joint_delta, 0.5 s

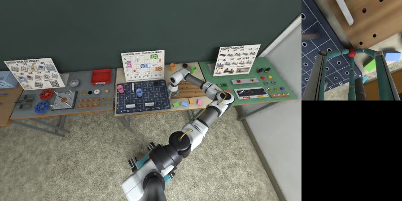R joints 73 90 -84 93 -91 77 4, 409 -540 32, 0 0 -100, -100 1 0, 22, tips 0 -17 199, 15 9 199, -15 9 199. Torso joints 346. Base. Head -36 62. Camera 62 -50 1032, 38 -27 -89, -59 -81 0

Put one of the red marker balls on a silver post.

R551480573479502624497485t500508498i489494496m510494496 B500500500 E501500
